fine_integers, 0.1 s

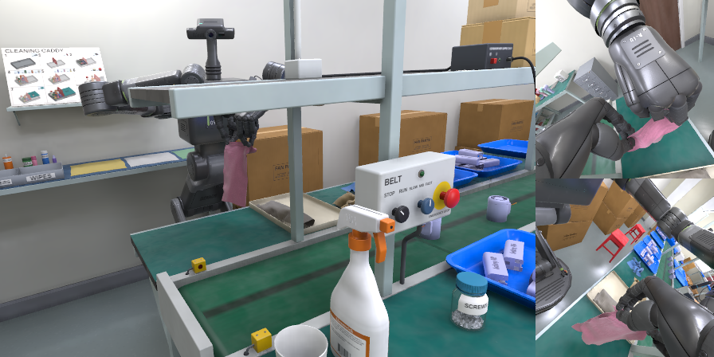R 408 -129 267, 10 2 -99, -16 99 0, 0, tips 17 42 125, 24 53 125, 7 50 126, -10 43 56, -22 42 51. L 500 -114 268, -9 -2 -100, -16 99 0, 0, tips 16 -31 125, 24 -46 124, 7 -46 124, -10 -43 56, -22 -42 51. Base. Camera 1482 -620 461, -83 49 -27, 51 86 -5
40800,-12928,26665,-2486,30282,160,0,1689,4153,12461,2387,5328,12537,740,5007,12626,-997,4282,5595,-2195,4215,5076,50005,-11388,26822,2512,-30356,174,0,1613,-3122,12457,2438,-4593,12422,730,-4553,12445,-999,-4282,5574,-2172,-4172,5109,0,0,0

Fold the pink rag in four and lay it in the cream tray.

40598,-8977,26651,-2090,30322,152,53,1698,6064,11679,2171,4489,12159,509,3956,12032,-1025,4231,5625,-2161,4216,5069,49872,-7735,26800,2110,-30288,122,0,1704,-5005,11848,2103,-3865,12147,539,-3944,12050,-1010,-4307,5534,-2132,-4170,5116,-1,-4,1
